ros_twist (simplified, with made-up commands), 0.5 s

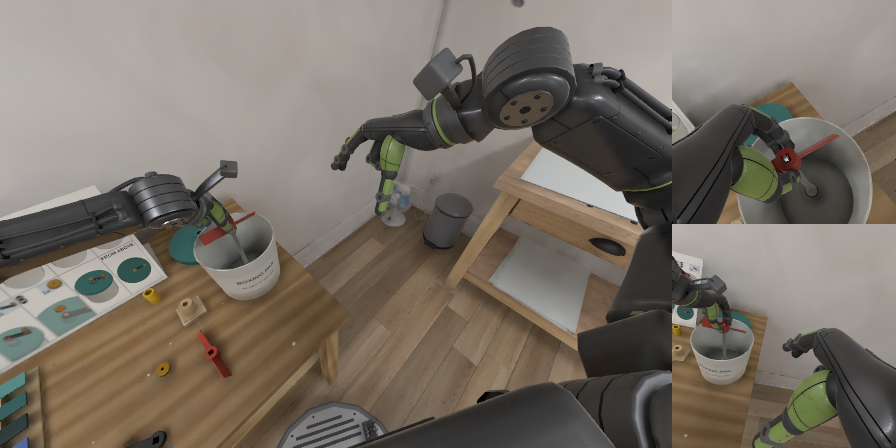R 394 -136 396, 0 39 -92, 95 28 12, 96, tips 15 -12 123, 24 105 124, 6 106 125, -10 40 66, -22 39 59. L 543 128 221, 13 -27 -95, -92 -39 -1, 21, tips 15 -30 124, 23 -66 125, 7 -66 125, -10 -43 56, -22 -41 51. Base. Camera 102 -21 622, 68 -18 -71, -25 -97 0

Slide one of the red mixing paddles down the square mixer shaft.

right_twist: {linear: {x: 0.000, y: 0.000, z: 0.000}, angular: {x: 0.00, y: 0.00, z: 0.00}}
right_gripper: {position: 0.096}
right_thumb: {thumb_x: 0.000, thumb_y: 0.000, thumb_z: 0.000}
right_index: {index_x: 0.000, index_y: 0.000, index_z: 0.000}
right_middle: {middle_x: 0.000, middle_y: 0.000, middle_z: 0.000}
right_ring: {ring_x: 0.000, ring_y: 0.000, ring_z: 0.000}
right_little: {little_x: 0.000, little_y: 0.000, little_z: 0.000}
left_twist: {linear: {x: -0.001, y: 0.000, z: -0.194}, angular: {x: 0.00, y: 0.00, z: 0.00}}
left_gripper: {position: 0.006}
left_thumb: {thumb_x: 0.000, thumb_y: 0.000, thumb_z: 0.000}
left_index: {index_x: 0.000, index_y: 0.000, index_z: 0.000}
left_middle: {middle_x: 0.000, middle_y: 0.000, middle_z: 0.000}
left_ring: {ring_x: 0.000, ring_y: 0.000, ring_z: 0.000}
left_little: {little_x: 0.000, little_y: 0.000, little_z: 0.000}
cmd_vel: {linear: {x: 0.000, y: 0.000}, angular: {z: 0.000}}
